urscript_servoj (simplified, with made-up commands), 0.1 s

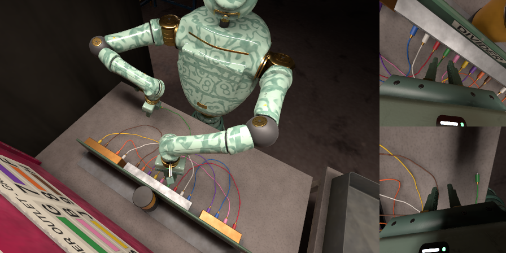R joints 89 47 -109 136 -151 112 -48, 316 -224 94, 7 -25 -97, -97 -24 -1, 24. L joints 101 11 -117 80 -117 78 -110, 546 62 105, 22 9 -97, 35 -94 -1, 24. Torso joints 373. Base. Camera 688 207 842, -47 -23 -85, -50 86 4
right: servoj([1.5576, 0.8239, -1.9020, 2.3800, -2.6270, 1.9551, -0.8356])
right: rq_move(199)
left: servoj([1.7609, 0.1879, -2.0357, 1.4015, -2.0415, 1.3630, -1.9115])
left: rq_move(198)
set_torso([0.373])
set_base([0.000, 0.000, 0.0000])

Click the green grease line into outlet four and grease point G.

right: servoj([1.5313, 0.7964, -1.9117, 2.4098, -2.6587, 1.9742, -0.7682])
left: servoj([1.7765, 0.1760, -2.0320, 1.4208, -2.0478, 1.4216, -1.7670])
